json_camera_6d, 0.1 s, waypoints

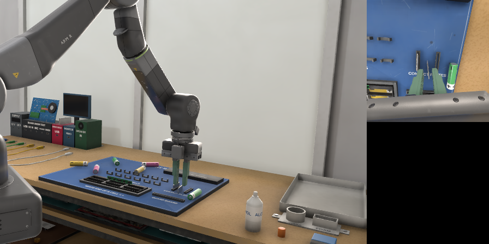R -9 177 1075, -5 99 14, 94 9 -33, 17. Base. Camera 368, 5 -99 -14
{"arm": {"position": [-0.009, 0.177, 1.075], "rotation": [0.342, -0.112, 0.933, 0.938, 0.094, -0.333], "gripper": 0.017}, "base": [0.000, 0.000, 0.000]}

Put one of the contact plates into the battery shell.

{"arm": {"position": [-0.009, 0.185, 1.077], "rotation": [0.342, -0.111, 0.933, 0.938, 0.094, -0.333], "gripper": 0.017}, "base": [0.000, 0.000, 0.000]}
